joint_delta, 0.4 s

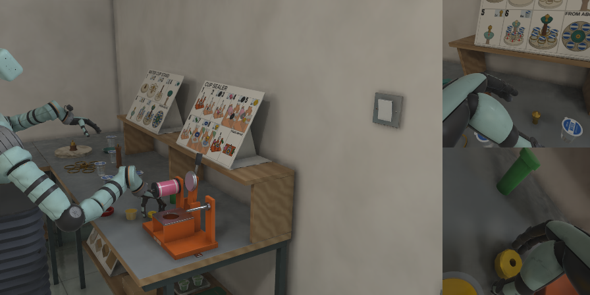R joints 33 33 -22 97 47 -88 59, 563 -229 18, 0 0 -100, 100 -1 0, 52, tips 13 7 105, 18 72 105, 3 72 105. L joints 26 71 -7 136 66 -88 137, 490 264 253, 46 -54 -70, -77 -64 0, 76, tips 13 5 104, 18 -83 106, 3 -84 105. Torso joints 228. Base. Camera -50 -1712 731, 51 81 -27, 85 -53 0

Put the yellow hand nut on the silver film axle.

R498500499500498503499498t500501499i500498500m500498500 L500500500500500500500501m500500500 B500500500
